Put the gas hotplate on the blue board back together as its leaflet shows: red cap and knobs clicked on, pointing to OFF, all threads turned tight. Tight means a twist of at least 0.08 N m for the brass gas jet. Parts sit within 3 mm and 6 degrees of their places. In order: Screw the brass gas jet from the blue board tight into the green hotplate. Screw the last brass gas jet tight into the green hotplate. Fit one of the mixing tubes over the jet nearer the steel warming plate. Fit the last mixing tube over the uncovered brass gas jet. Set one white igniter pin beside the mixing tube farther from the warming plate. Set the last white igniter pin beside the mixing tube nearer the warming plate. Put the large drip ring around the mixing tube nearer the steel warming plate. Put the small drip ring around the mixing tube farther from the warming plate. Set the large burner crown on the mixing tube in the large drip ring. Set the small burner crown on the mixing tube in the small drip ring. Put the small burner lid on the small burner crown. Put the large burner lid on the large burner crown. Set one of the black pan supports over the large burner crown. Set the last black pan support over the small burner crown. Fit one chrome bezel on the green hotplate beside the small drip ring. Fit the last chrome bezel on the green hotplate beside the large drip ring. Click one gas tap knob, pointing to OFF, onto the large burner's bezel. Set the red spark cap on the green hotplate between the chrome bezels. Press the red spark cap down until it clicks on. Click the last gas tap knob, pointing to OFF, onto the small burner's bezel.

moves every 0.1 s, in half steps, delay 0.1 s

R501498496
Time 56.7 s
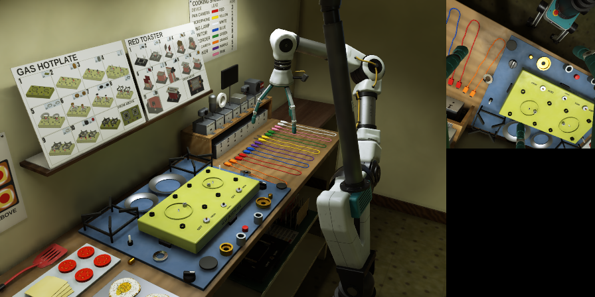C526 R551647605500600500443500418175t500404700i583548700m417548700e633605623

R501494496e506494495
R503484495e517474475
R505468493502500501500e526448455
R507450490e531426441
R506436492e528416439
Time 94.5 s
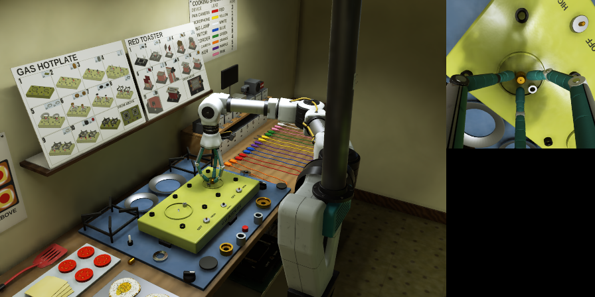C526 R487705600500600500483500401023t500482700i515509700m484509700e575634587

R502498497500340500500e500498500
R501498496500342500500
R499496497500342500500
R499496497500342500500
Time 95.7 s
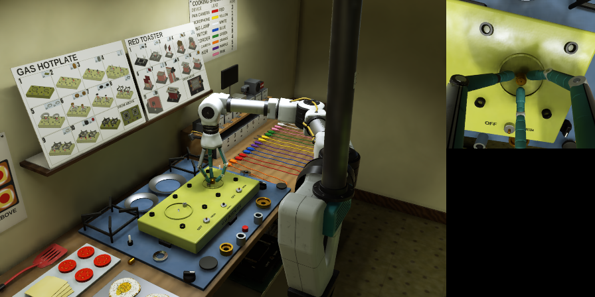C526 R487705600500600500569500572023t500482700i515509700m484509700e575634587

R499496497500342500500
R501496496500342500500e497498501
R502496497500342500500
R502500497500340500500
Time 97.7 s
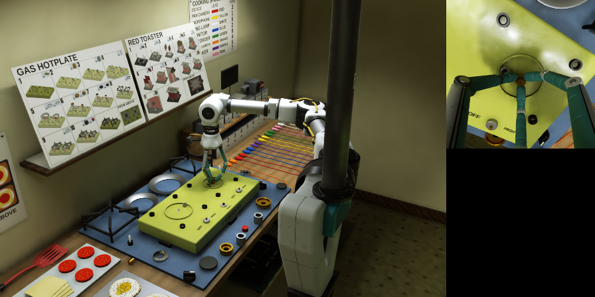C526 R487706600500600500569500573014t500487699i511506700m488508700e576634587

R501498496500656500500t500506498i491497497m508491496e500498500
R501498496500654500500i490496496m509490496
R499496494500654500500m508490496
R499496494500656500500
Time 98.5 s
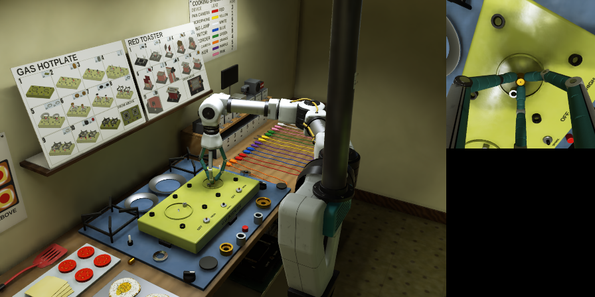C526 R487706600500600500566500425013t500487699i511507699m489507700e576635587

R498496496500656500500
R498496496500654500500
R498496496500654500500
R498496496500654500500
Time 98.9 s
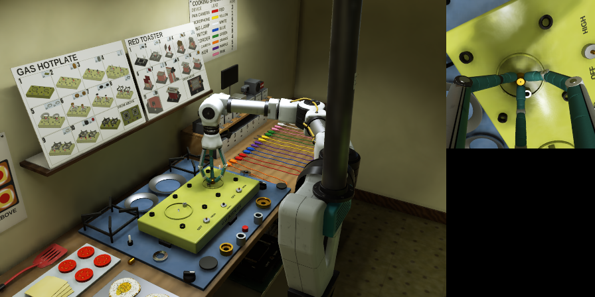C526 R487706600500600500490500400013t500487699i511506699m489507700e576634587

R498496496500656500500i489498497e500498500
R498496496500656500500
R499496497500654500500
R498496499500638500500
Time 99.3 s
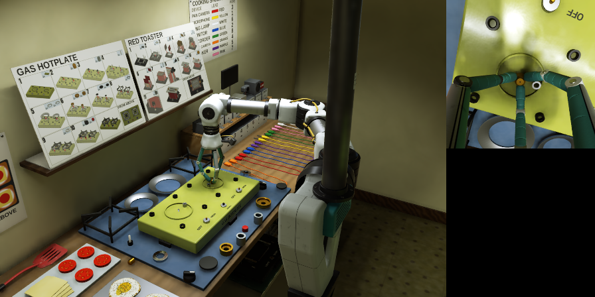C526 R487706600500600500420500440013t500486700i510506699m488506700e575634587

R498496499500618500500
R499496497500580500500
R499496497i491496497
hold
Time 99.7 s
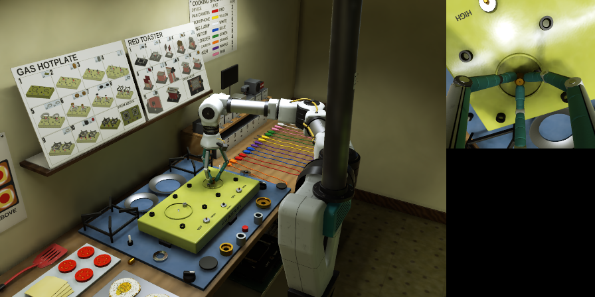C526 R487706600500600499400500495013t500486700i510507699m488506700e575634587

Rt500507498i493497498m507493497
Rt500506498i495498498m506494498
hold
R501496498501496498500t500505498i496498498m504495498
R501494498503478499500t500502499i498499499m502498499
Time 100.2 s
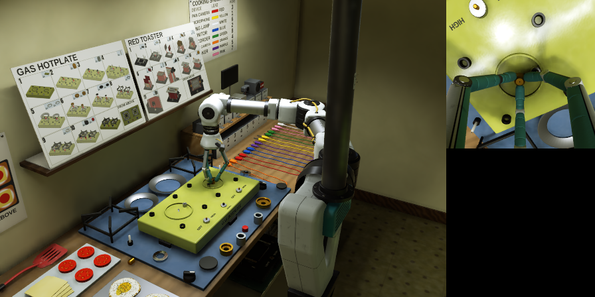C526 R487706600500600499400500500014t500486700i510506699m488506700e575634587

R501492498503452499500t500499500i500501500m499500500
R499492497500414500500t500499500i501501500m499501500
R501494498500382500500t500498500i501501500m498501500e500496500
R501496496500358500500t500498500i502500500m498502500
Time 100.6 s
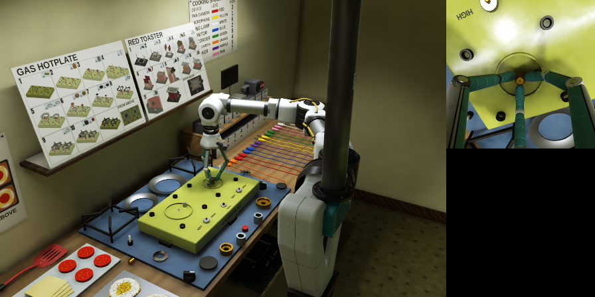C526 R487705600500600500402500480017t500484700i512508700m487506700e575634587

R501498496500348500500t500497500i503501500m497502500
R501496496500344500500
R502498497500342500500t500499500i502501500
R501498498500342500500t500501500
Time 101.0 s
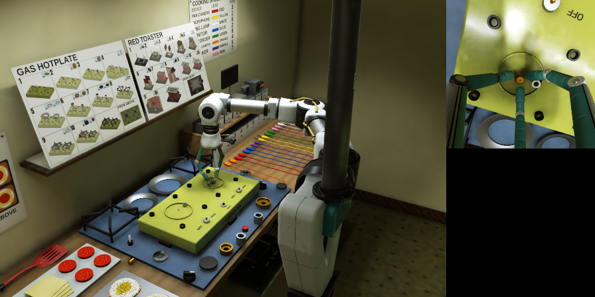C526 R487705600500600500452500412023t500481700i515509700m484508700e575634587

R501498498500342500500m501500500
R501496498500342500500e500498500
R499496497500342500500
R501496496500342500500
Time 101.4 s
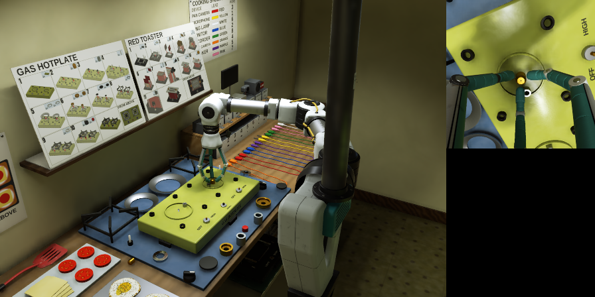C526 R487705600500600500534500406023t500482700i515509700m484508700e575634587

R501498496500342500500
R501498496500342500500
R499498497500344500500e503498499
R499496497502344501500
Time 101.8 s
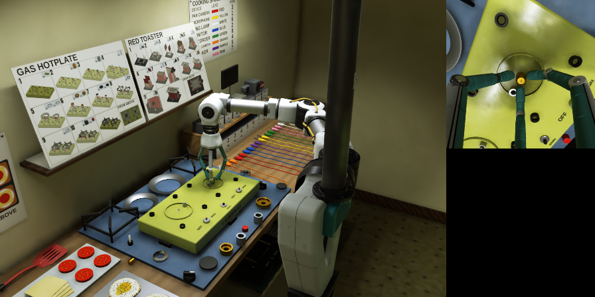C526 R487705600500600500593499463023t500482700i515509700m485508700e575634587

R499496497502342501500
R502496497500342500500
R502498497500342500500
R502498497500342500500
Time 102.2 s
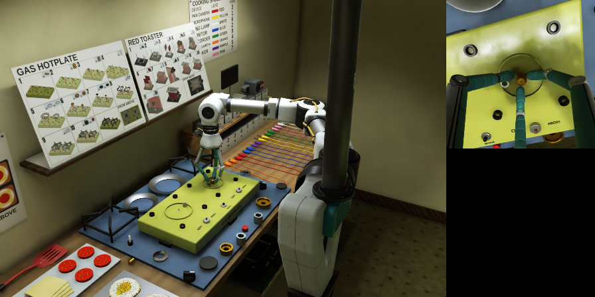C526 R487705600500600500590500544023t500482700i515509700m485508700e575634587

R499498497500342500500
R499498497500342500500e500498500
R499500497500348500500t500503500i498498500m504498500
R499500497500376500500t500505500i496497500m506497500
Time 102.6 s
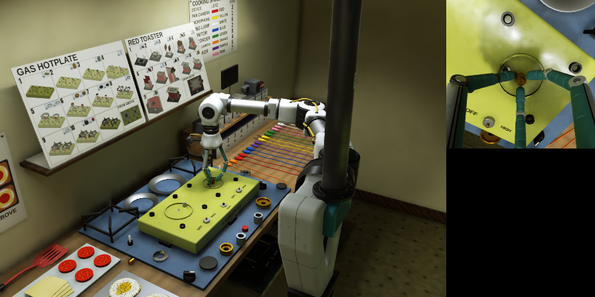C526 R487705600500600500527500596022t500482700i515509700m485508700e575634587

R502500497500414500500t500505500i496497500
R502498497500470500500t500505500i495498500m501500499
R499498497500522500500t500500499i495497500
R499498497500576500500t500504498i495497498m508496497
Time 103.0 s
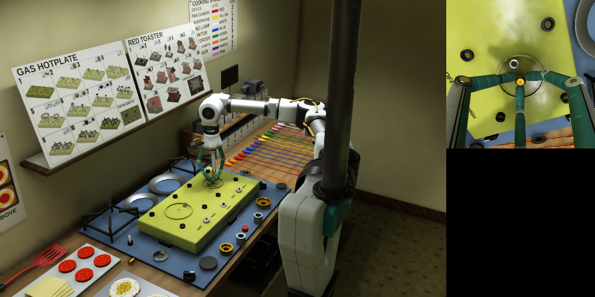C526 R487706600500600500484500599015t500487700i511507700m486507700e576634587

R501498498500616500500t500506498i494496497m511494497
R502498497500640500500i495498497
R501496496500652500500i494499497m508493497e500498500
R501498496500656500500i493499497
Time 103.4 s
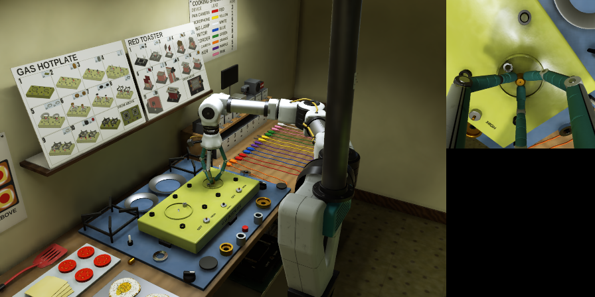C526 R487706600500600500541500591014t500487699i512505699m489508700e576635587

R499496497500656500500i492499498m507492497
R501496496500656500500
R501496496500656500500m506492497
R501496496500656500500e500498500
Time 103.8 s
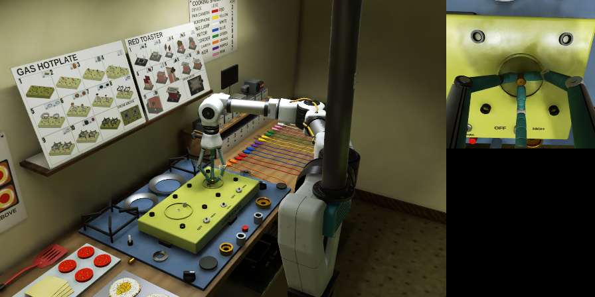C526 R487706600500600500595500531014t500488699i512506699m488508700e576635587

R501496496500656500500m507491497
R501496496501656498500i491498497
R501496496501658498500t500506498i489498497m508490497
R498496496500658500500i488497496m509490496
